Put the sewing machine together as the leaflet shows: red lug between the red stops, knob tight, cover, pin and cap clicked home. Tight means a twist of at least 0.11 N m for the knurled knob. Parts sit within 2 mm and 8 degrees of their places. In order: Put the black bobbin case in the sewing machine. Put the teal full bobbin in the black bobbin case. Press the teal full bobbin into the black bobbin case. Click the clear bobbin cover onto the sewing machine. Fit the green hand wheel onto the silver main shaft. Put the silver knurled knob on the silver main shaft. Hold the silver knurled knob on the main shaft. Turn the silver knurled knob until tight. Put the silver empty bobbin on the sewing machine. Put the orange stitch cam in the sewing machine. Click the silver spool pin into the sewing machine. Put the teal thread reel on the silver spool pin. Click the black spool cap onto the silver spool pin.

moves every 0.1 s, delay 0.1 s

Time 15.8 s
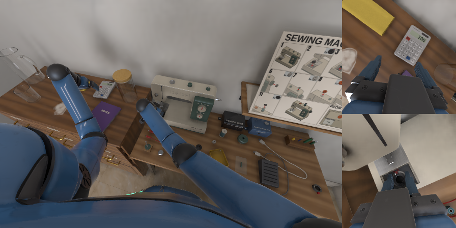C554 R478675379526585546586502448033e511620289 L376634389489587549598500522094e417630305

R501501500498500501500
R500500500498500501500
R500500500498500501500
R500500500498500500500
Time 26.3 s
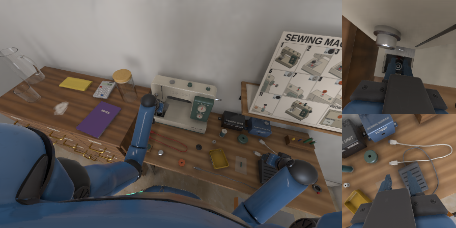C554 R619664301526587543585500448044e551653231 L478670380512588546596501473020e455649282

L500505500
L500505500
L500505500
L500505500
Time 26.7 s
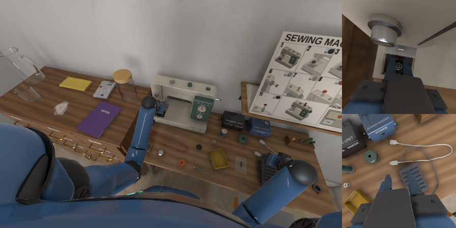C554 R619664301526587543585500448044e551653231 L478672380512588546596501473020e454649280

L500505500
hold
hold
L500501500500500500510
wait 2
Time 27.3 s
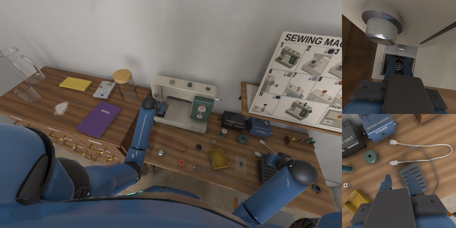C554 R619664301526587543585500448044e551653231 L478673381512588547596501473020e454649280

hold
hold
hold
L500499499
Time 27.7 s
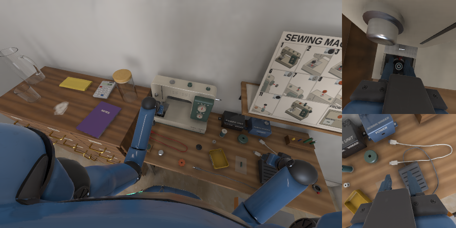C554 R619664301526587543585500448044e551653231 L478673381512588547596501473030e454649280

L499492496
L499483493
L500475489500501500500
L506473485500503500513
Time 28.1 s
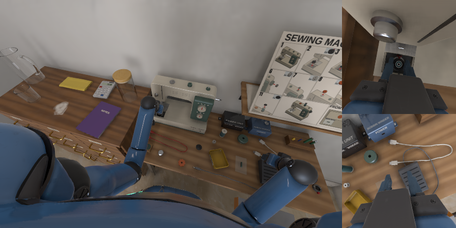C554 R619664300526587543585500448044e551653231 L477670379512588547596501473030e454649279

L522483479500509499500
L538496473500515498500
L546503470501518498500
L547504470501519498500
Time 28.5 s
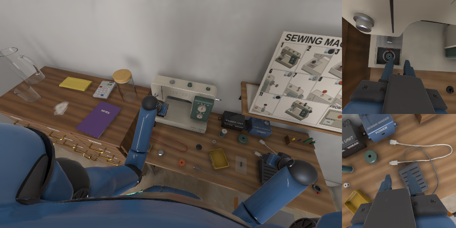C554 R619664301526587543585500448044e551653231 L487663370519587545592500461030e455650277

L547504470501519497500
L547504470501519497500
L547505469501519497500
L547505469501519497500
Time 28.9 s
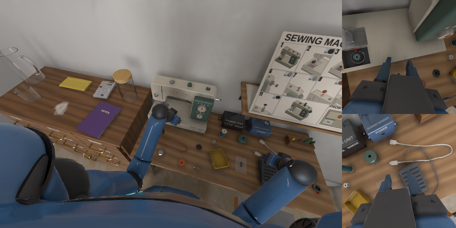C554 R619664301526587543585500448044e551653231 L507665357534586539577498437043e456651271

L547504469501519497500
L547504469501519497500
L547504469501519497500
L546504469501519497500
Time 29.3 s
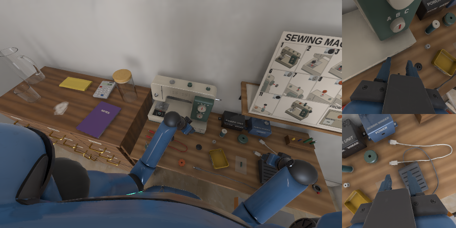C554 R619664301526587543585500448044e551653231 L528667344547584529556497417043e458651268

L546504469500519497500
L546504468500519497500
L546504469501518497500
L546504469501518497500
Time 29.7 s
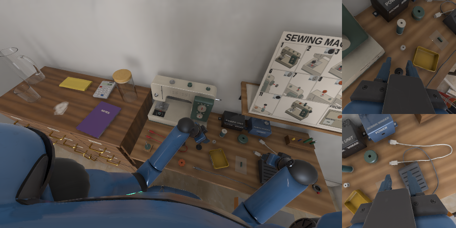C554 R619664301526587543585500448044e551653231 L549669330556581515530497405043e463651269

L546504469501519497500
L545504468501519497500
L545503468501519497500
L545503469501519497500
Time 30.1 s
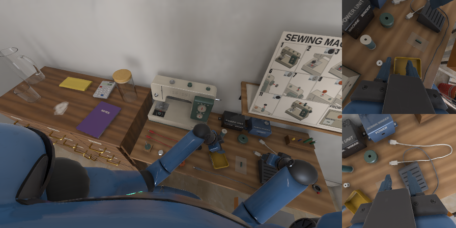C554 R619664301526587543585500448044e551653231 L569671316561579500503498400043e472648271

L542503471501517497500
L538503474501515497500
L528502481500512498500
L518501488500508499500
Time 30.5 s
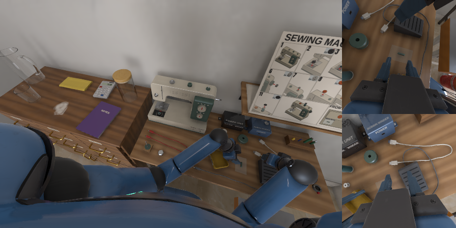C554 R619664301526587543585500448044e551653231 L585672305562577487479499402043e483644273

L509500494500504499500
hold
hold
hold
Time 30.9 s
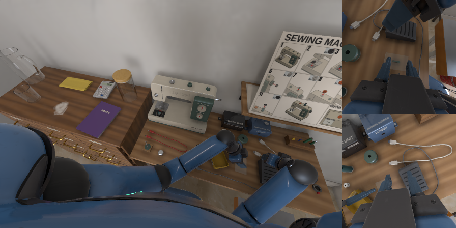C554 R619664301526587543585500448044e551653231 L592673300562576480469500405043e487642274

hold
L504507500
L507515499
L509520499
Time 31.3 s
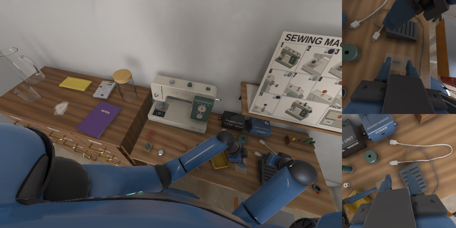C554 R619664301526587543585500448044e551653231 L593675300562576480469500405043e487642274

L509521499
L508518499
L505513499
L502507499
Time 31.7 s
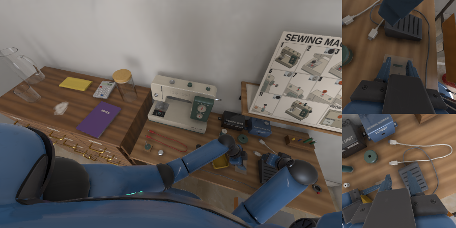C554 R619664301526587543585500448044e551653231 L597683300562576480469500405043e489641275

hold
hold
hold
L500499500500500501496
hold
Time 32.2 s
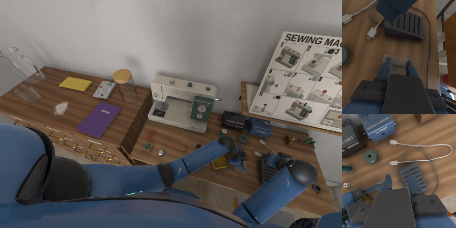C554 R619664301526587543585500448044e551653231 L597685299562576480469500405043e490640275

hold
hold
L500500500500500500496
L500500500500500500496
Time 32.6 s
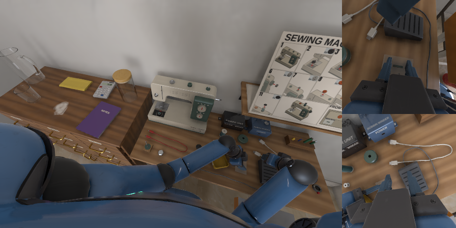C554 R619664301526587543585500448044e551653231 L597685299561577480469500405039e490640275

L500500500500500500496
L500500500500500500496
L500500500500500500496
L500500500500500500496
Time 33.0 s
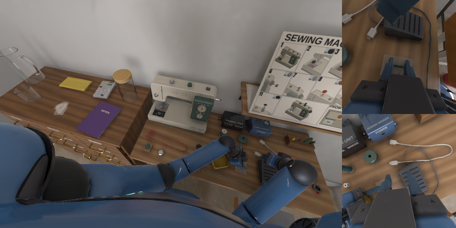C554 R619664301526587543585500448044e551653231 L597685299561577480469500405031e490640275

L500500500500500500496
hold
L500500500500500500496
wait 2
L498490501
L494480504500498500500
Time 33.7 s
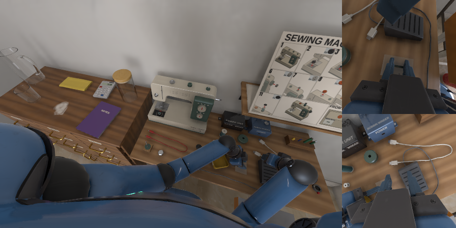C554 R619664301526587543585500448044e551653231 L597684299561577480469500405027e490640275

L482477512500492500500
L469480521500487500500
L461483527500483499500
L457486530500482500500
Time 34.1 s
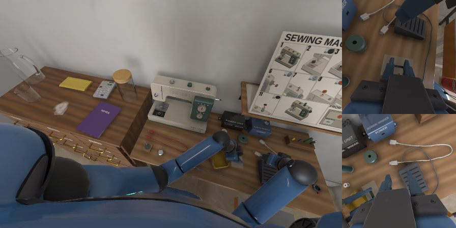C554 R619664301526587543585500448044e551653231 L587675306563577489483500401027e484644274

L456487531500481500500
L456487532500481500500
L456488532500481500500
L455490531500481501500
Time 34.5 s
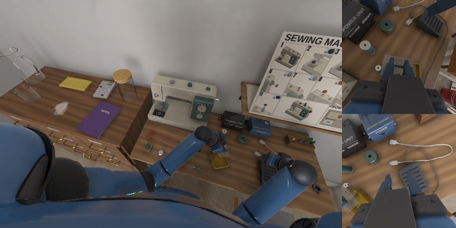C554 R619664301526587543585500448044e551653231 L568669319564576507511500401027e471649270

L454491531500481501500
L453492531500481500500
L453494532500480500500
L453495532500480500500
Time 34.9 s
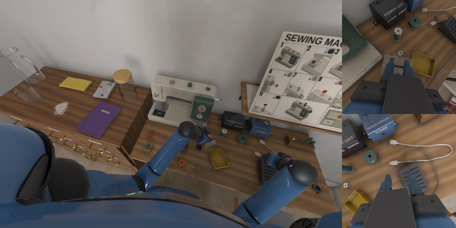C554 R619664301526587543585500448044e551653231 L548665332560576525539499408027e461651266

L453496531501481500500
L452497531500481501500
L452498531500481501500
L451498531500481500500
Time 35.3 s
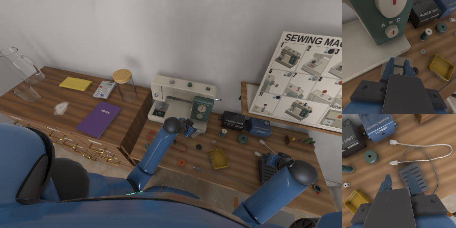C554 R619664301526587543585500448044e551653231 L527664345550577540563499423027e455652263

L451497531501481500500
L451497530501482501500
L452498529500483501500
L451497530500483500500
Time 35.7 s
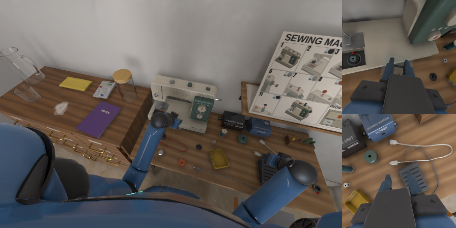C554 R619664301526587543585500448044e551653231 L508663357539576551580500440027e453653262

L451497530500483500500
L452498529500484501500
L458500530500486501500
L466503530500488500500
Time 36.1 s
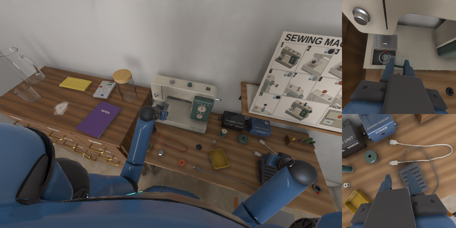C554 R619664301526587543585500448044e551653231 L487662369525577559592499461027e452652266

L481506525500492500500
L494508518
L500505509501499501500
L501501503
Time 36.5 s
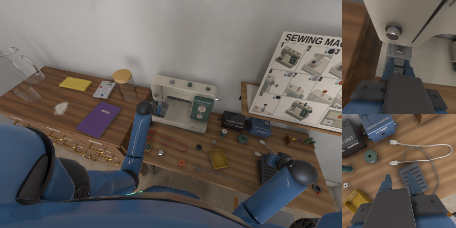C554 R619664300526587543585500448044e551653231 L477664380518577562596499473027e452651272

L500500500500500500500
hold
L500501500
L503506501503500498500
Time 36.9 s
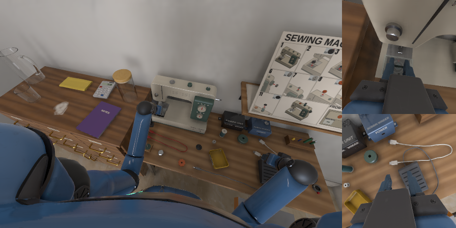C554 R619664301526587543585500448044e551653231 L477665380518577562596500473027e452651272

L504512501506500496500
L502512500
L500508499502500499500
L499504499
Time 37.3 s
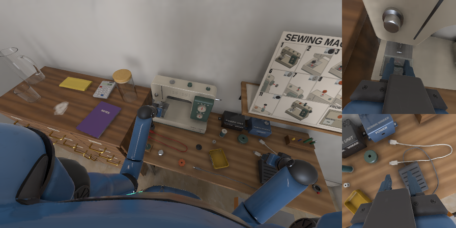C554 R619664301526587543585500448044e551653231 L478669381520572566596498473027e451652268

L498501499
L497501498
L497501498
L498501499498500501500
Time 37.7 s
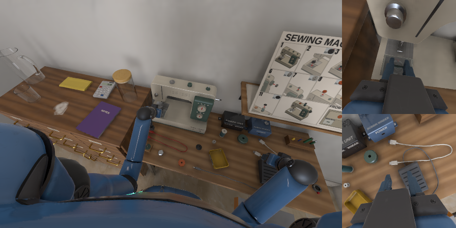C554 R619664301526587543585500448044e551653231 L478670380521572566596497473027e451652267

L498502499497500502500
L499501499497500502500
L499501499498500502500
L500501499498500502500
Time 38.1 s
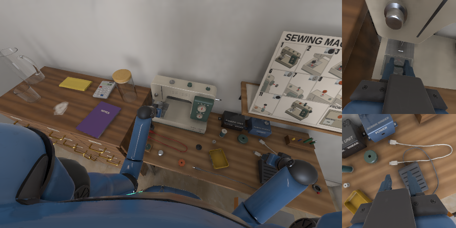C554 R619664300526587543585500448044e551653231 L477670380519574564596498473027e451652268

L500502499498500502500
L500503500498500501500
L500504500
L500504500
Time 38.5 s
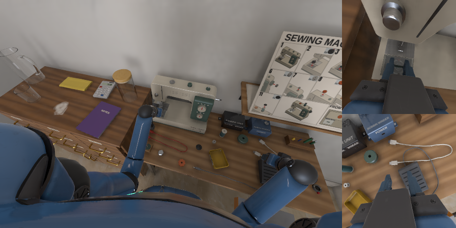C554 R619664301526587543585500448044e551653231 L478671381518576563596500473027e451652270

hold
L500502500
L500501500
hold
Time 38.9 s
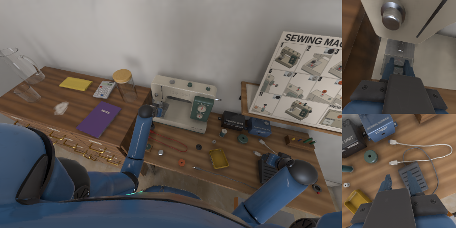C554 R619664301526587543585500448044e551653231 L478671381518576563596500473027e452652270

hold
L500501500499500500514
L500501500499500500509
hold
hold
